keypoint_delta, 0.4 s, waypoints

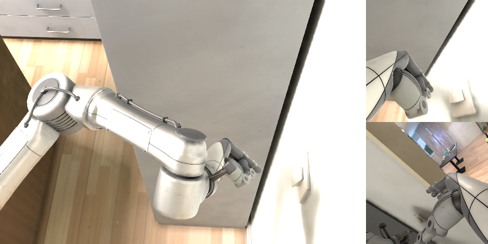R 31 711 -7, 6 12 99, 100 1 -6, 104, tips 9 -10 133, 25 112 135, 7 113 135, -11 113 131. L 116 879 367, 76 64 -5, 16 -26 -95, 0, tips 22 -47 87, 19 -51 134, 6 -47 80, -11 -44 72. Camera 2159, -3 88 48, 100 3 0

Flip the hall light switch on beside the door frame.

R499500500500500501500499500 L497499501t500500500i499498500m500500500r499500500
